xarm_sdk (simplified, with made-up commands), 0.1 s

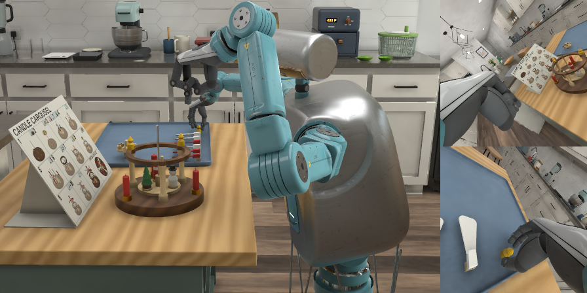R 468 -745 36, 0 1 -100, 70 -71 0, 33, tips 15 23 124, 24 71 125, 7 71 125. L 420 316 381, 23 -11 -97, -87 42 -26, 0, tips 21 -44 80, 17 -47 124, 6 -43 74. Base. Camera 327 1444 626, 2 -96 -30, -100 -2 0
right.set_servo_cartesian([467.5, -745.5, 36.2, -179.7, -0.3, 44.6])
right.set_gripper_position(289)
right.move_thumb(15.2, 23.2, 124.5)
right.move_index(23.9, 71.2, 125.1)
right.move_middle(6.7, 70.5, 125.2)
left.set_servo_cartesian([420.4, 316.1, 380.8, -165.1, -0.2, -115.5])
left.set_gripper_position(0)
left.move_thumb(21.1, -44.1, 80.2)
left.move_index(17.4, -46.6, 124.1)
left.move_middle(6.4, -43.5, 74.3)
base.move(0.0, 0.0, 0.0)

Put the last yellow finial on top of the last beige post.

right.set_servo_cartesian([467.0, -744.7, 23.2, -179.9, -0.1, 44.8])
right.set_gripper_position(292)
right.move_thumb(15.4, 23.2, 124.5)
right.move_index(24.3, 70.7, 125.2)
left.set_servo_cartesian([420.5, 315.9, 380.6, -165.1, -0.2, -115.5])
left.move_thumb(21.7, -44.8, 81.1)
left.move_index(16.9, -47.7, 125.1)
left.move_middle(6.6, -43.3, 74.7)
